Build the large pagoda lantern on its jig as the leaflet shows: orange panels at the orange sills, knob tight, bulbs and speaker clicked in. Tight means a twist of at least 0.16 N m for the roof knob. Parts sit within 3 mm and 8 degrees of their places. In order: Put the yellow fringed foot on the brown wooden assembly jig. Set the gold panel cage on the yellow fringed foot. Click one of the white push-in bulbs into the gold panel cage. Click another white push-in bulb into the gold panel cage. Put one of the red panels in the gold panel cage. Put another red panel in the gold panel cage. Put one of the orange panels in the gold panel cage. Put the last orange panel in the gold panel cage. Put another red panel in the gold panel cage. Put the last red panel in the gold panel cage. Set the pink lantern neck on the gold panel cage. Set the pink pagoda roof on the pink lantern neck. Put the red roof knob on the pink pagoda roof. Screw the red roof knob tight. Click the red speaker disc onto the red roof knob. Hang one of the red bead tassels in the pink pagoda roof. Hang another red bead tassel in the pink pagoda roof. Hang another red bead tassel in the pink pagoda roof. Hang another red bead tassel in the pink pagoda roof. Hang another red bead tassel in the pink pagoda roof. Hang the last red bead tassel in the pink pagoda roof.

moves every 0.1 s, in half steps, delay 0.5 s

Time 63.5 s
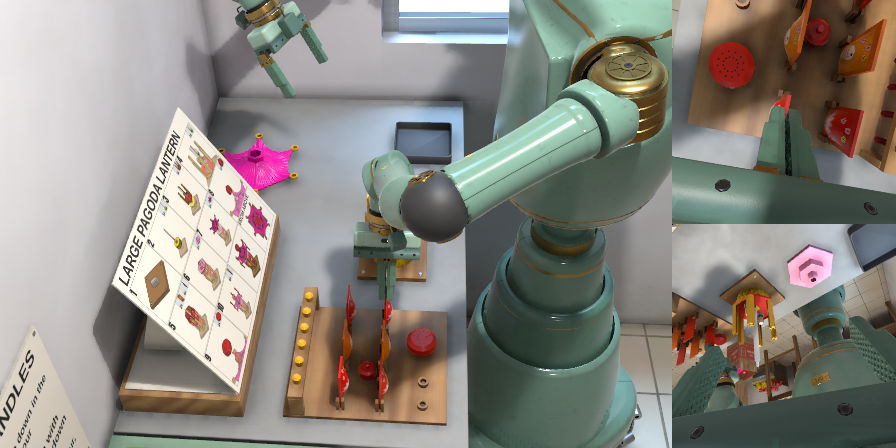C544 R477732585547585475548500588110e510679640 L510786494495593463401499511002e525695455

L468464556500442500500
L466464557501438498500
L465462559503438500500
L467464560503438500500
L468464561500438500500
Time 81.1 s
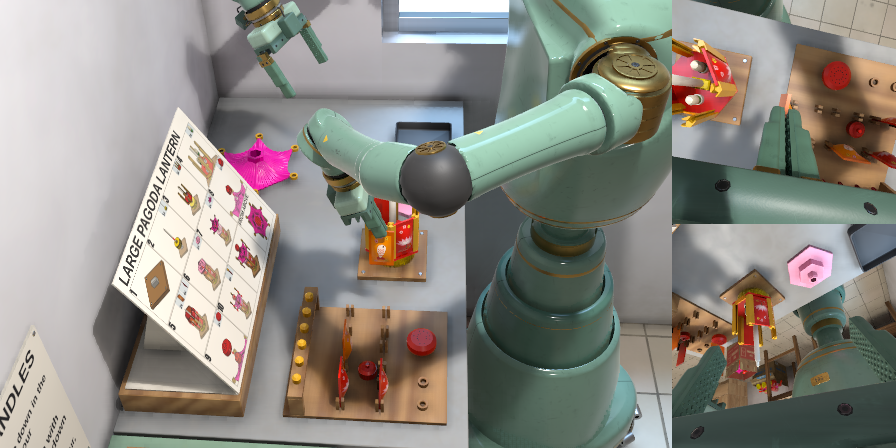C544 R477732585547585475548499588110e510679640 L509760509537593494482501402002e524681455

L495478544500564500500
L495478546499562502500
L494478548499562502500
L494478548500564500500
L492484547500564500500
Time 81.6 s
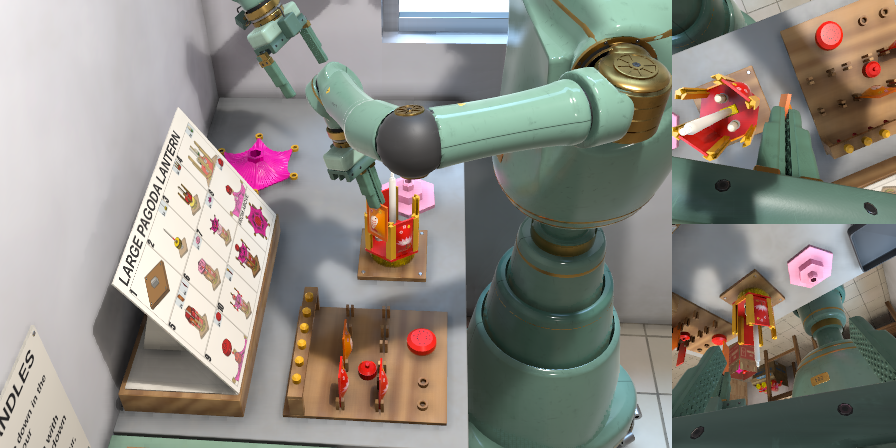C544 R477732585547585475548500588110e510679640 L507754520527593475431500427002e517678470

L493496542502560501500
L496518532502544501500
L498534519500526500500
L498526509
L500510503
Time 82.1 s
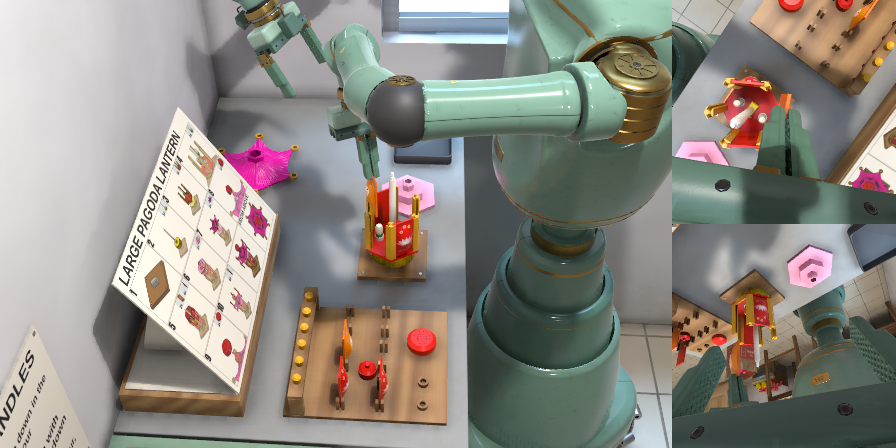C544 R477732585547585475548500588110e510679640 L505749531512593464404501471002e515677484

hold
hold
L499502502497500500500
L498506503
L498512503497500500500e500516510
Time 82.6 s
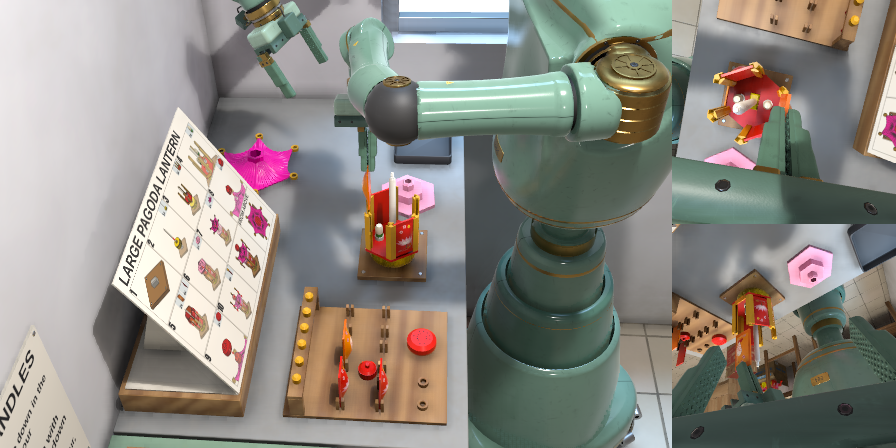C544 R477732585547585475548500588110e510680640 L504752540497593463401501510002e514682491

L500518500
L501526498
L501536498
L500550500
L500562500
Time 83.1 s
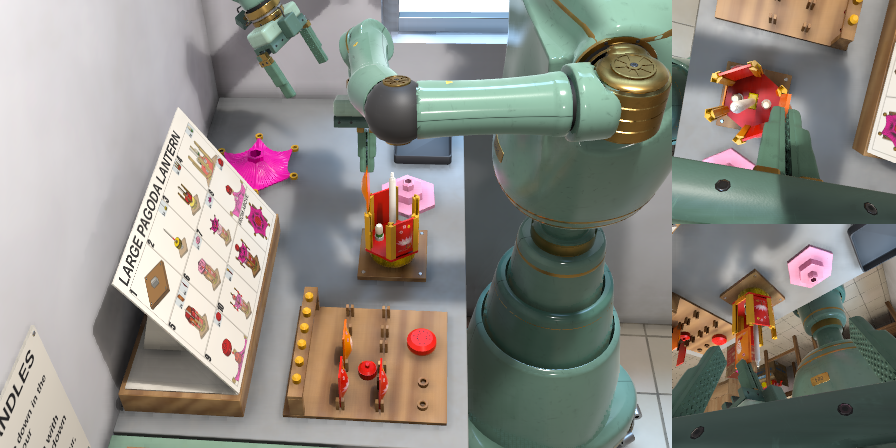C544 R477732585547585475548500588110e510679640 L503753540497592462401501510002e514683492

L501564498
L501560498
L501546498
L500534500
L502518501
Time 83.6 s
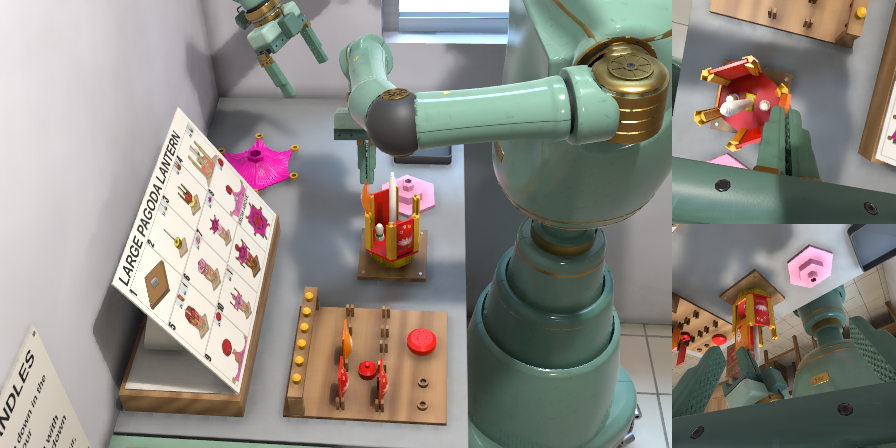C544 R477732585547585475548500588110e510680640 L503762540497592461400501510002e515690493

hold
hold
hold
L501506498500500500514
L501504498500500500508
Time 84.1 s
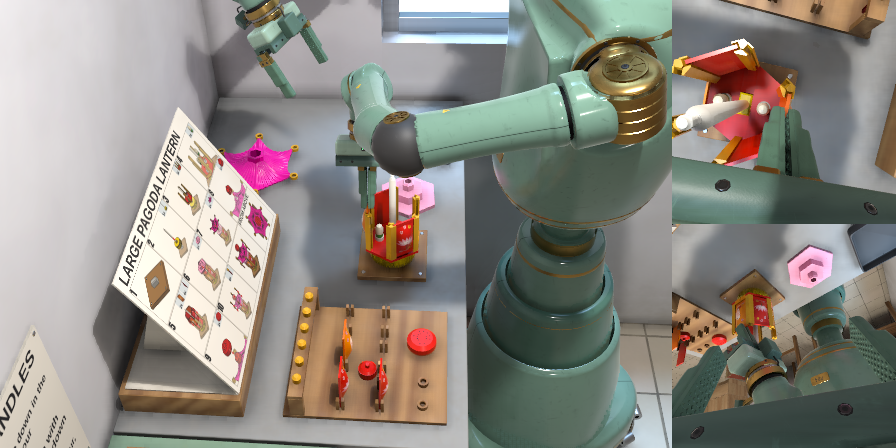C544 R477732585547585475548500588110e510680640 L503775540497592461401501510002e516700494

hold
L501500498
L503486500
L503464500
L499448494e492468487
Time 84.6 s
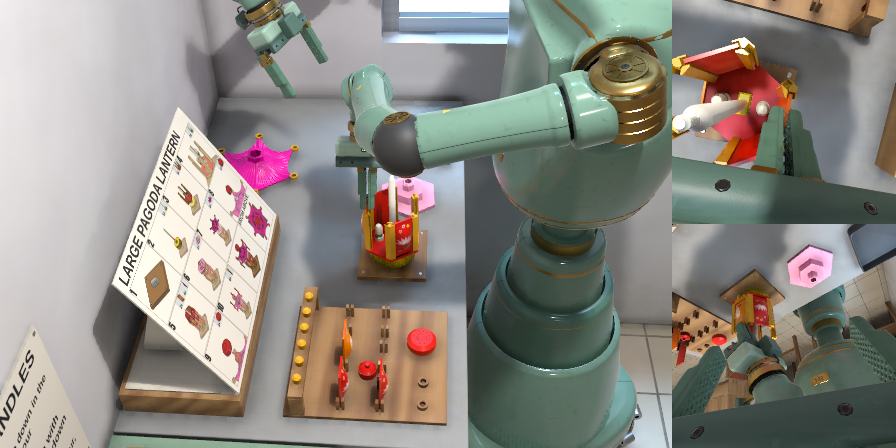C544 R477732585547585475548500588110e510680640 L503776540496592461401500510013e516700494

L498444486500500500504
L495458464
L490482437
L485504414
L482518401500498500500
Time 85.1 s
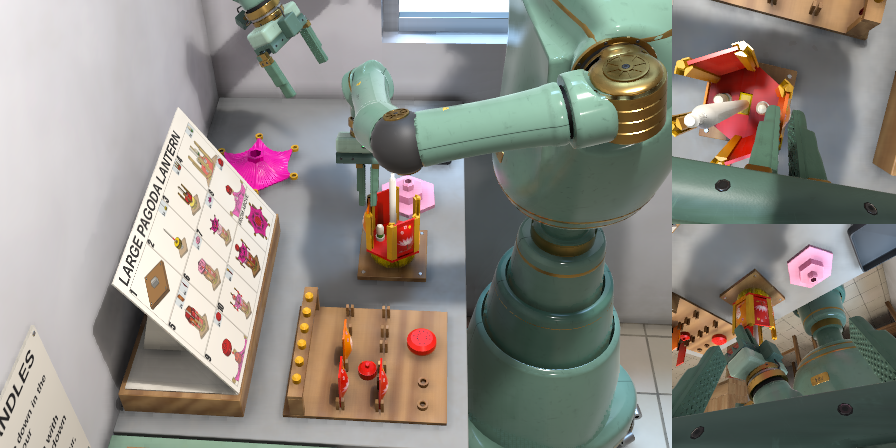C544 R477732585547585475548500588110e510680640 L503773540496592461401500510010e516698493

L481522395502498501505
L483522394e531522406
L483522394500500500503
L483524394
L481524395
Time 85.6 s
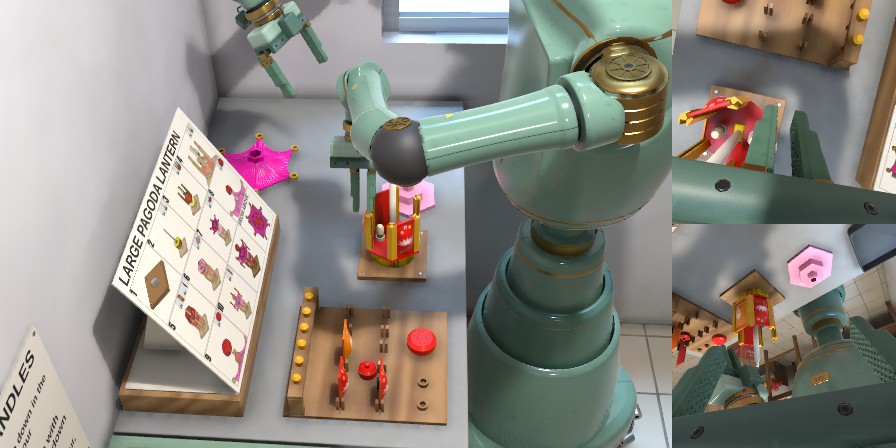C544 R477732585547585475548500588110e510680640 L501766528496592461401500510014e516693481

L481522395500498500500
L483520399502498501504
L485518411
L488512436
L493504470
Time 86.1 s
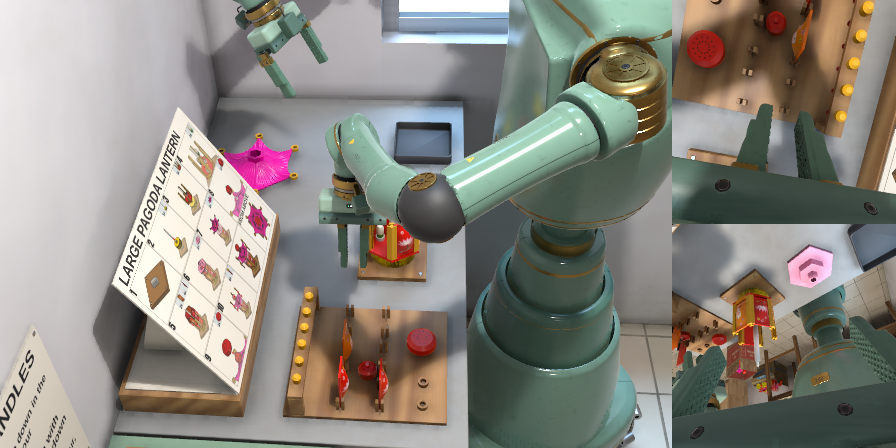C544 R477732585547585475548500588110e510680640 L496772498497592462400501510022e524697458

hold
L502500501
hold
hold
hold
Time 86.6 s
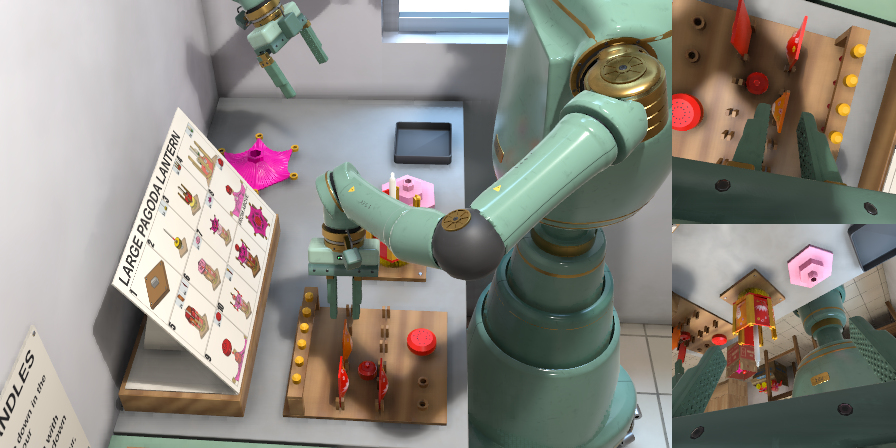C544 R477732585547585475548500588110e510680640 L492777477497593463400500509026e534700443

hold
L502500501
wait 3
L499518502499502502500
L499536502499504504500
L500544500
L500536500
L500522500500500500500
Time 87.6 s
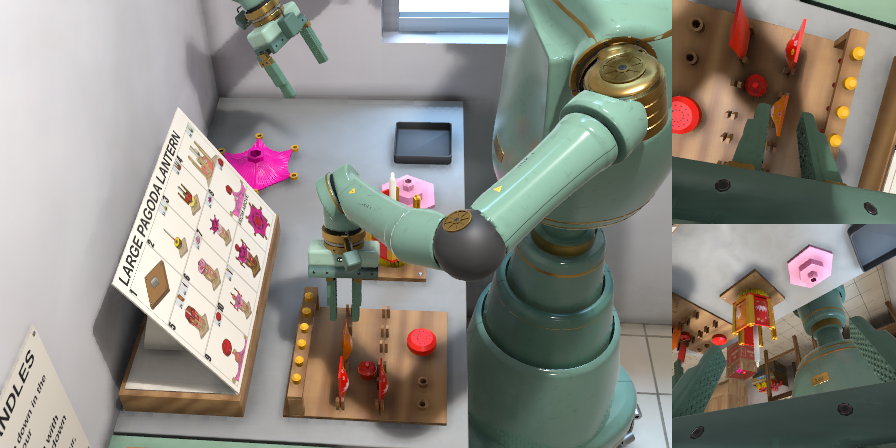C544 R477732585547585475548500588110e510680640 L492777477497593463400500509026e535700442

hold
hold
L502498501500500500475
hold
hold
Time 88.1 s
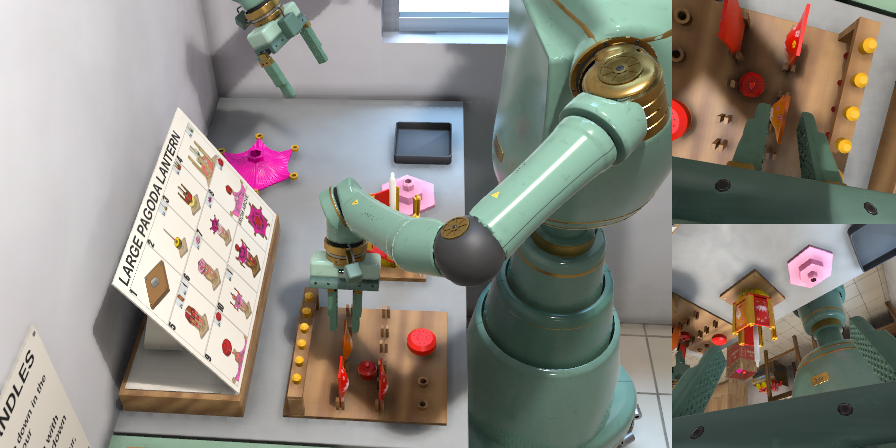C544 R477732585547585475548500588110e510680640 L492785477495593462401498511026e535705444

L500498500
hold
hold
hold
hold
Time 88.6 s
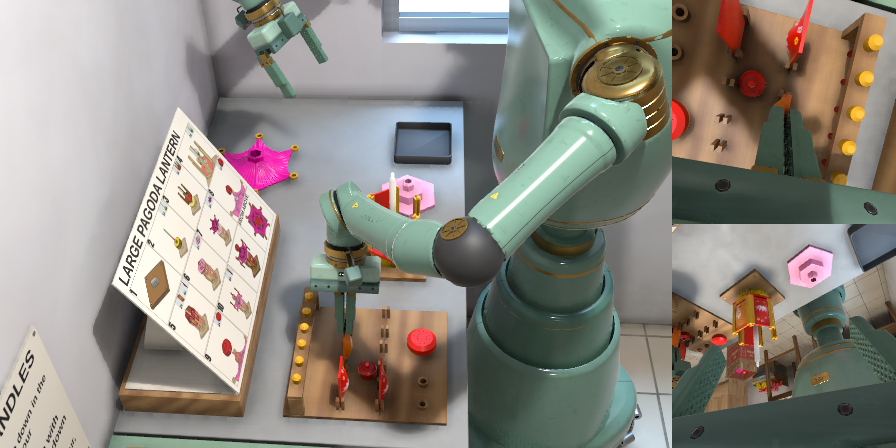C544 R477732585547585475548500588110e510680640 L492786477495593462401499510002e535705445

L500498500
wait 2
L500476500
L500454500
L502442501
L504442505
L509444512
L515448524
L526454545
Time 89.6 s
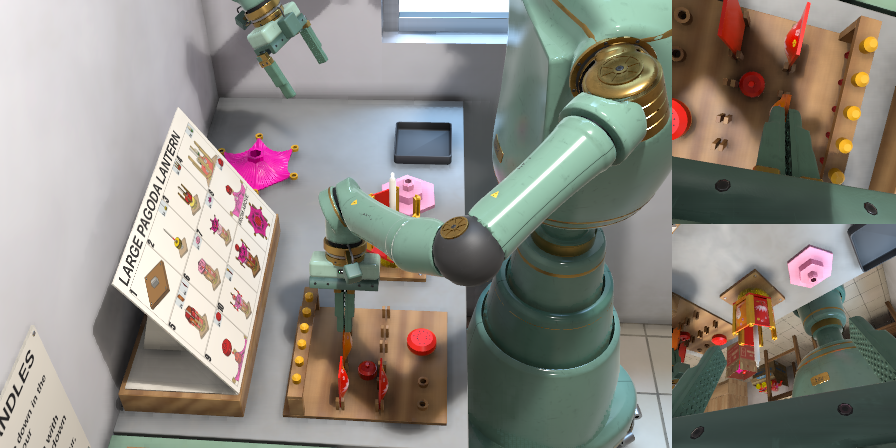C544 R477732585547585475548500588110e510680640 L492785477495593462401499511002e535704444

L538460566
L544462581500500497500
L549464590
L551464594
L553462593500500497500
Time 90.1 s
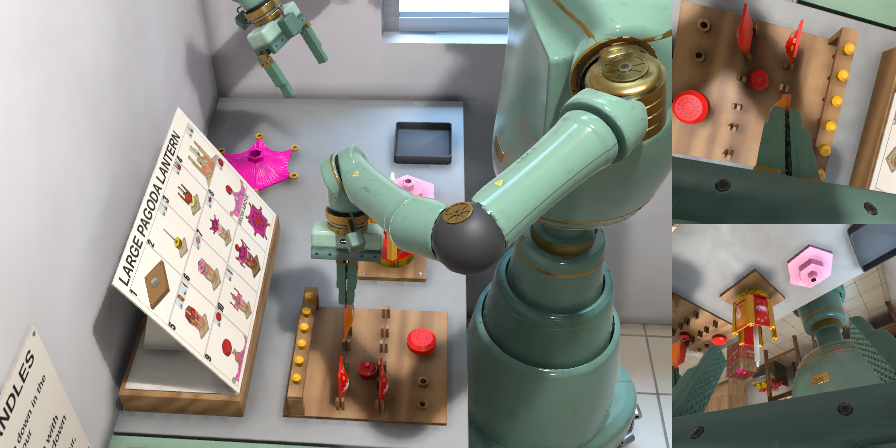C544 R477732585547585475548500588110e510680640 L494769480494593463401498510002e534696442

L553462593
L554464594498500496500
L553464596e468464591
L551462594e476466595
L553464596e482468597
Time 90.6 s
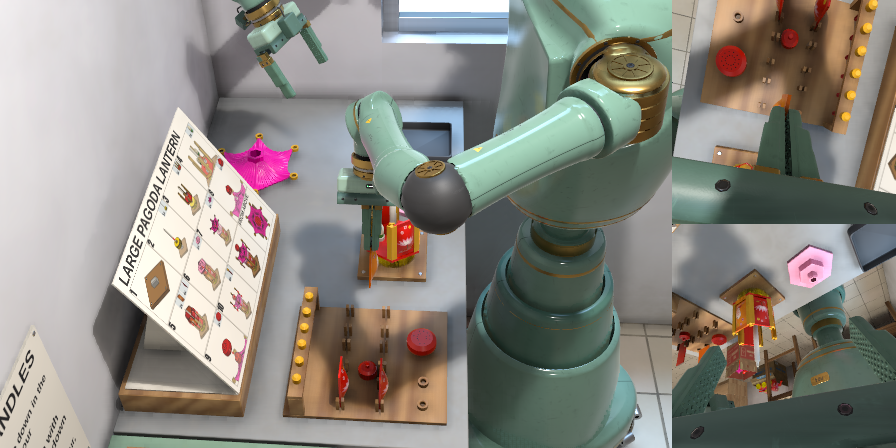C544 R477732585547585475548499588110e510680640 L505759502495592462401499511002e525689453

L551472592
L539504567500498497500
L523532540
L509532517
L504512505
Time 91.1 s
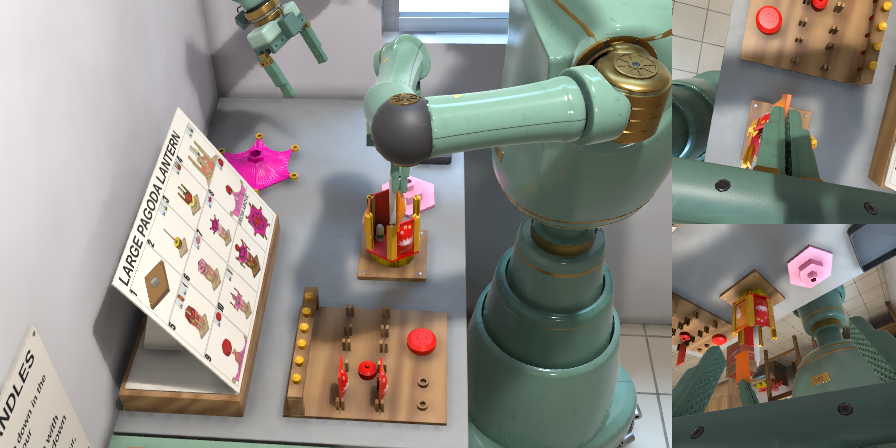C544 R477732585547585475548500588110e510679640 L518749526496592461401500511002e516678475

hold
hold
L504504498501502498500
L506510495502502497500
L505516496
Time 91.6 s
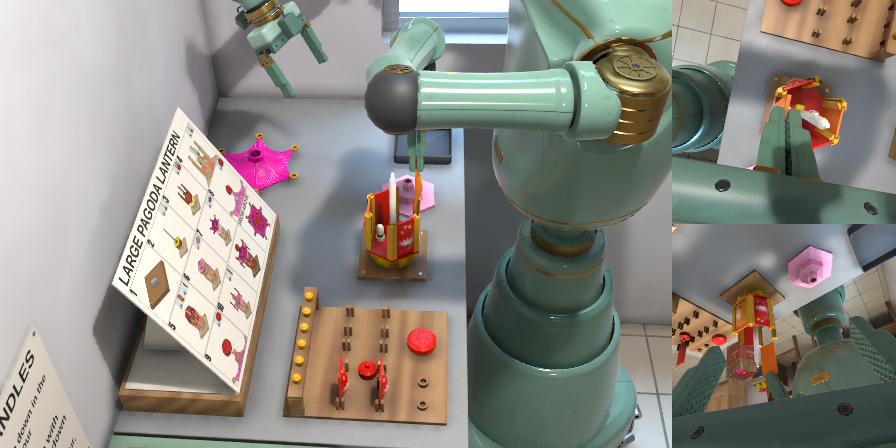C544 R477732585547585475548500588110e510680640 L525752538498592461401502510002e514678492

L504520498
L503526500
L500536500
L500550500e504552498
L500562500e505558496
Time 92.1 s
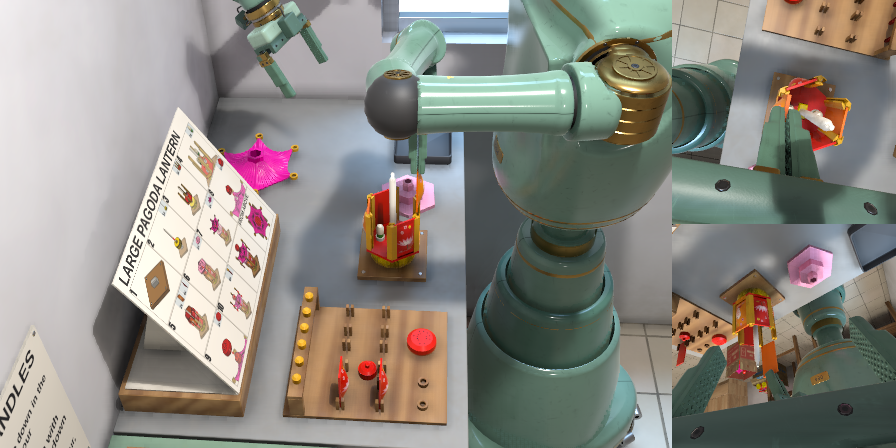C544 R477732585547585475548500588110e510680640 L526753538499592462401503511002e514680491

L501564498e507556500
L501560498e507550500
L500546500
L500534500
L500518500
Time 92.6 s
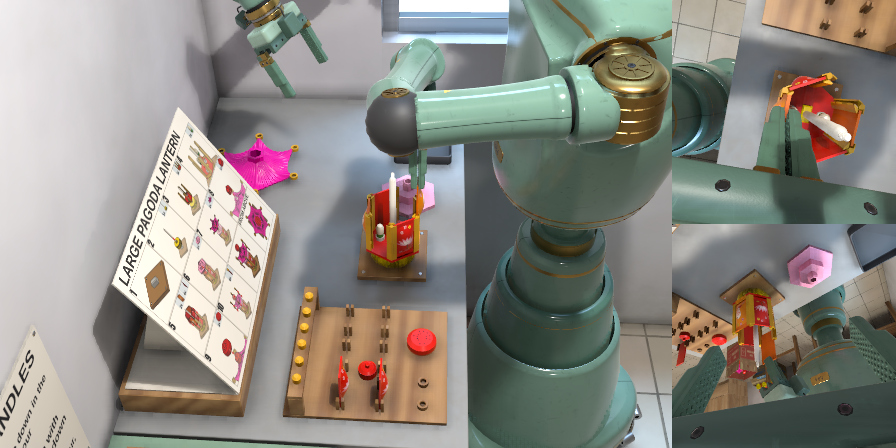C544 R477732585547585475548500588110e510680640 L526762538499592462401503511002e514687491

hold
hold
hold
L501504498500500500514
L501504498500500500508
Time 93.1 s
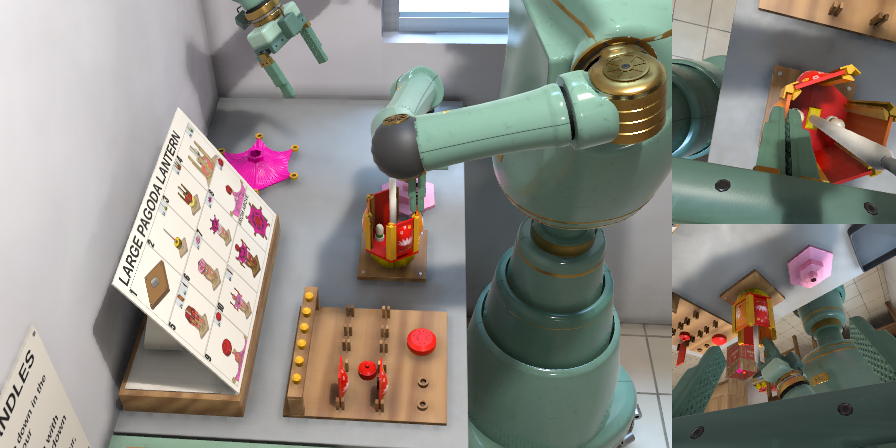C544 R477732585547585475548500588110e510680640 L526775538499592462401503511002e516699491

hold
L500498500
L500484500
L500460500
L499446494
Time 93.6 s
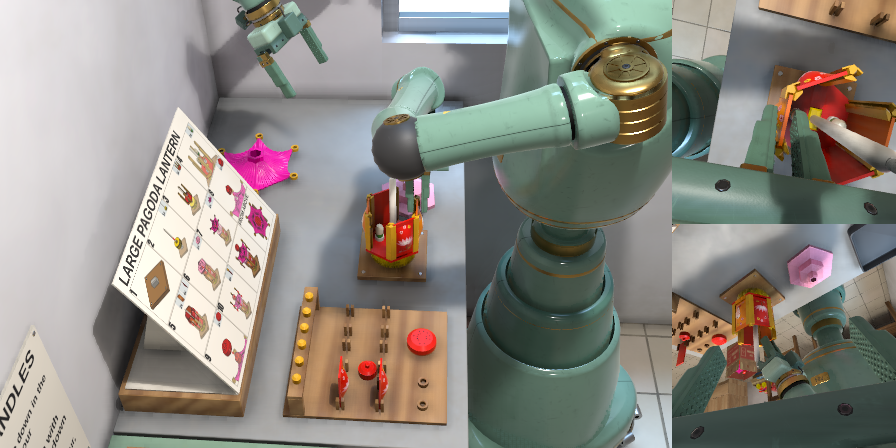C544 R477732585547585475548500588110e510680640 L526776537498592462401503511014e516699491

L497444480
L491460456500498500503
L481484425e507490422
L475504403e516508399
L474514392499500502500e526514389
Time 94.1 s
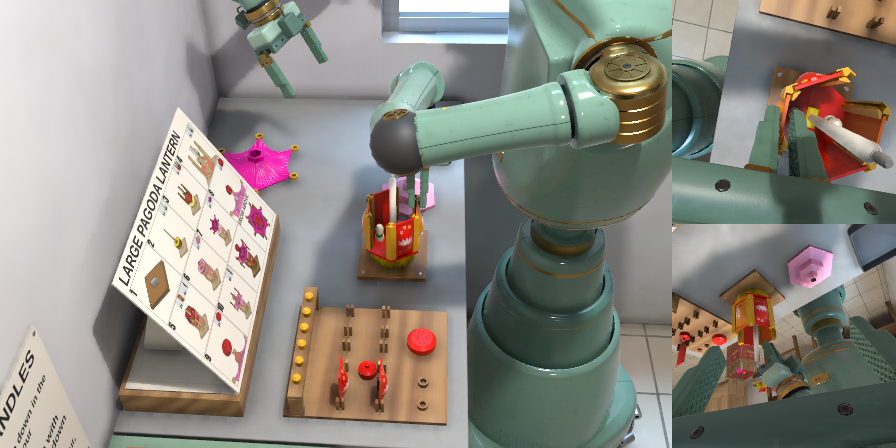C544 R477732585547585475548500588110e510680640 L526771537498593462401503511010e516696491

L473518387500500503504
L473520387
L473518387499500502503
L475518388
L473518387499498502500
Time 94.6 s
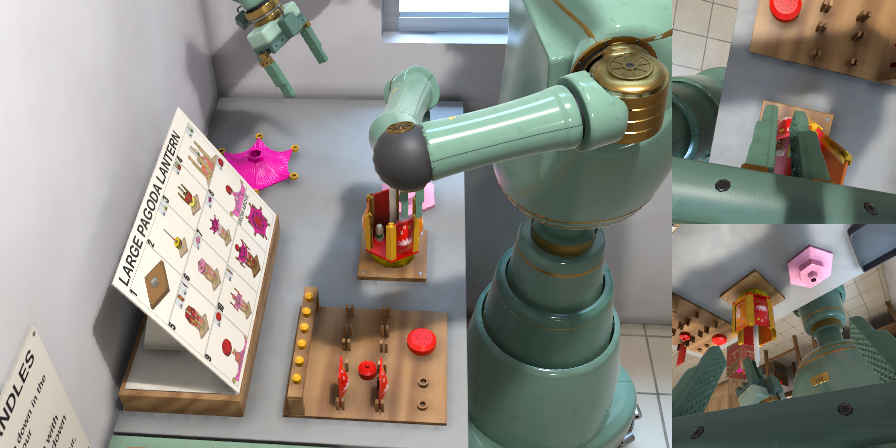C544 R477732585547585475548500588110e510680640 L522766521499593463401503510013e516690476

L472518388
L472518388499500502504
L472518388499500502500
L474516392500498503500
L477514402
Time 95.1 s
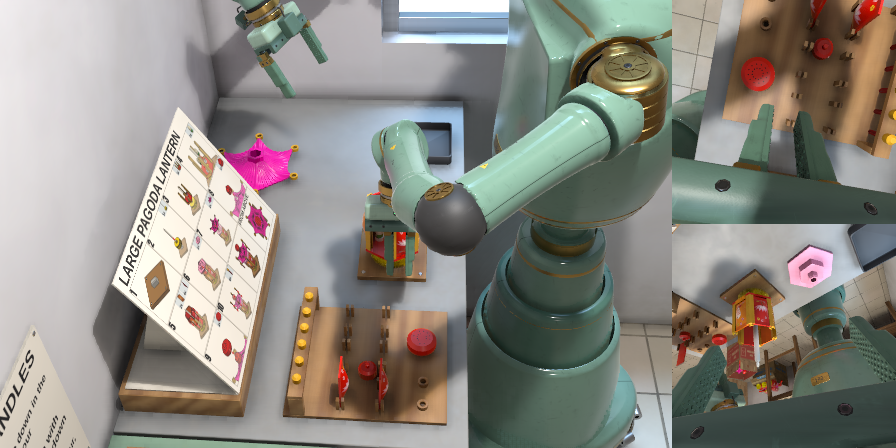C544 R477732585547585475548500588110e510680640 L515771491498593463401502510020e529693448

L484512428
L492504464
L498500493499500502505
hold
L500500503499500502497
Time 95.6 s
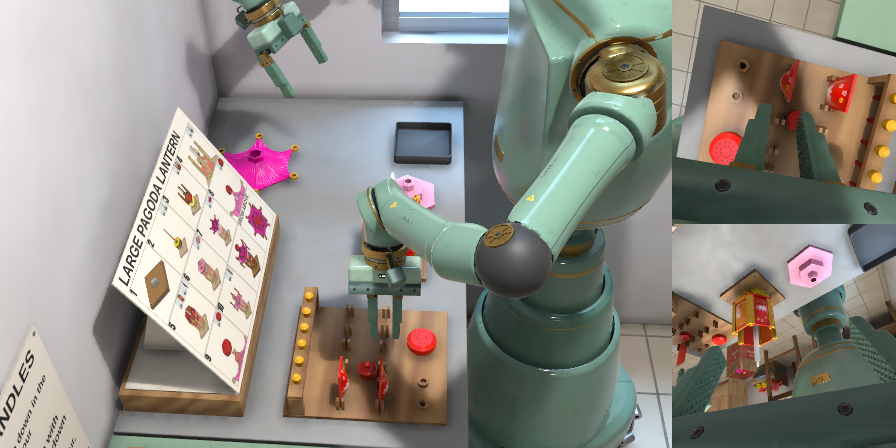C544 R477732585547585475548500588110e510680640 L508776463497593463400501509024e546695430

hold
hold
hold
L502518501500502500500
L503538500500504503500
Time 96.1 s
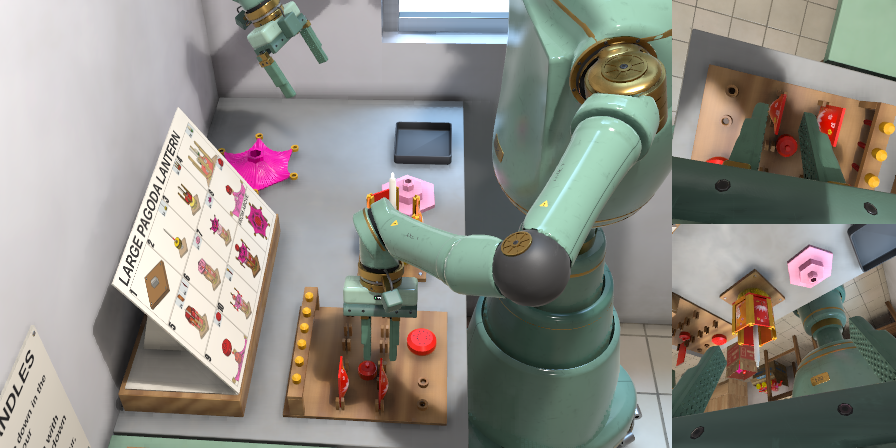C544 R477732585547585475548500588110e510679640 L506777456497593463400500509029e551695427

L503544500
L500536500
L500520500500500500500
hold
hold
L500498500500500500474
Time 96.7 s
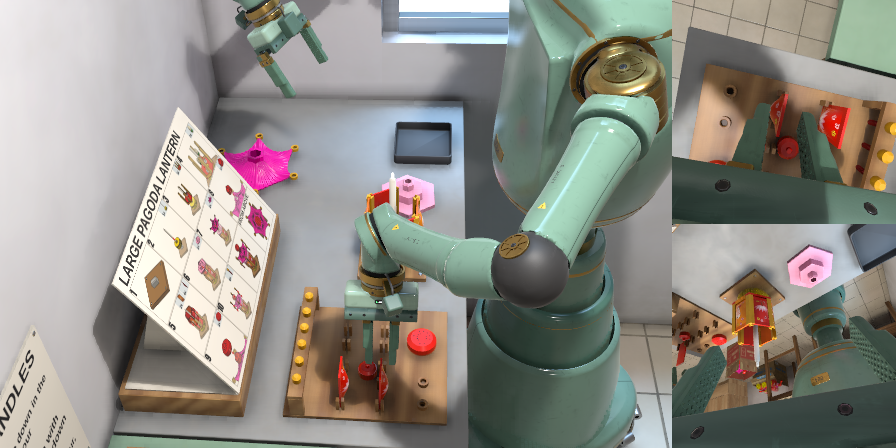C544 R477732585547585475548500588110e510679640 L506780456496593462400500510026e551697427

L500500500
hold
hold
hold
hold
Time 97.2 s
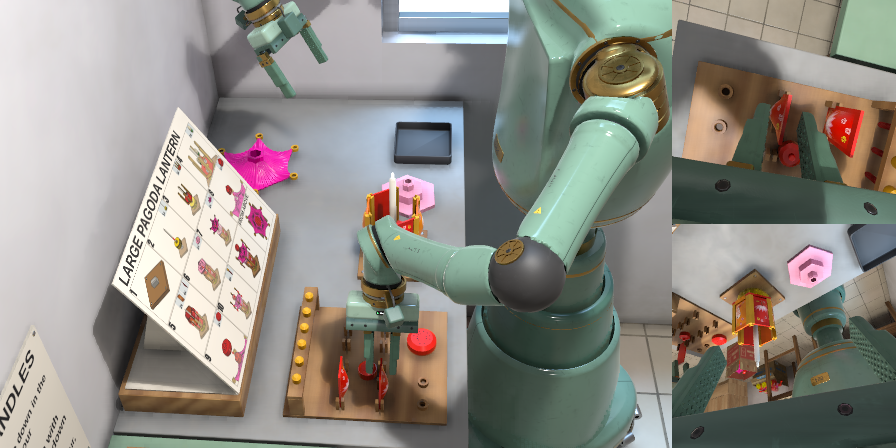C544 R477732585547585475548500588110e510679640 L506786456495593463401499510026e550699428

L500476500
L502454501
L503442502
L505442504
L506444515500494500500
L511450528500490500500
L520460553500482500500
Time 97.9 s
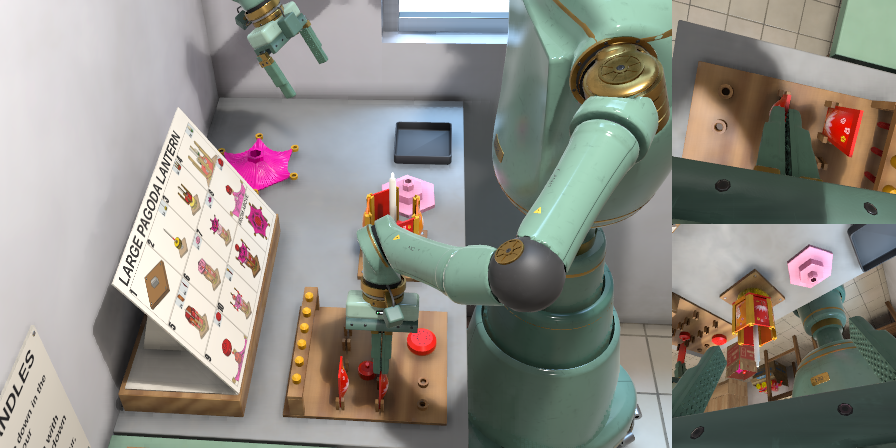C544 R477732585547585475548500588110e510680640 L506784456495593463401499510002e551699428

L529468575501476498500
L535472592500470497500
L539472600500468497500
L540470606501466498500
L542470607501464498500
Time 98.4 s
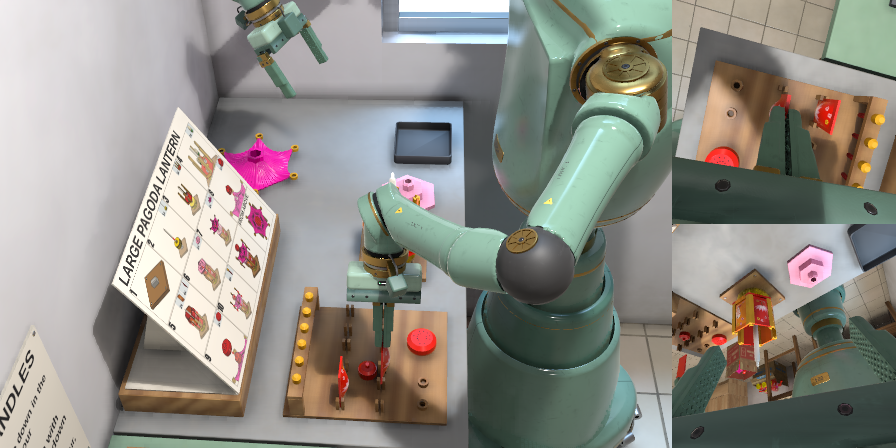C544 R477732585547585475548500588110e510679640 L507771458495593463400498508002e551692426

L540472606501464498500
L540472606501464498500
L535470609501464498500
L528470612501464498500
L520472613501464498500
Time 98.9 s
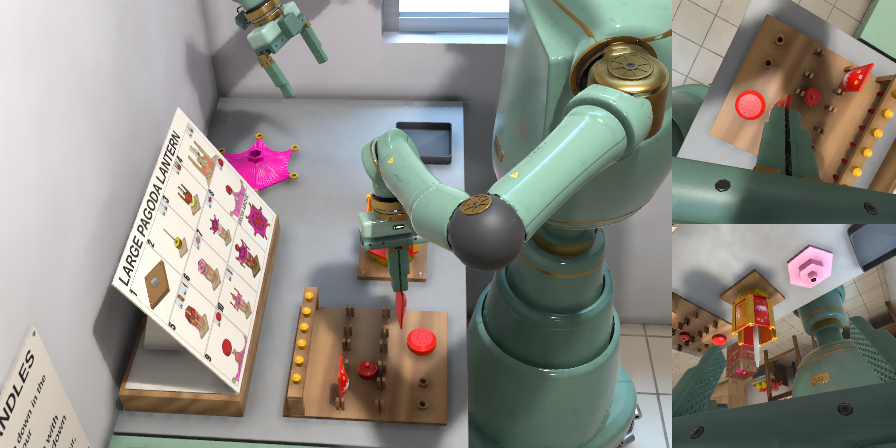C544 R477732585547585475548499588110e510679640 L516762482505593463402498482002e537687437

L511472614503464500500
L500470613503464500500e475482592
L491470614503464500500e482488587
L486476610503464500500
L486486605503468500500
